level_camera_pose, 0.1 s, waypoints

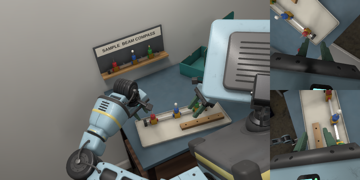R 127 801 801, -61 79 -12, -21 -1 98, 48. L -99 751 769, 15 95 28, -78 29 -55, 35. Base. Camera 898, -11 62 78, 99 17 0
R532700450439579488479499598048 L475688442515595528422529445035 B500500500

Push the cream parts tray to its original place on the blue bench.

R532701450439579488479499598048
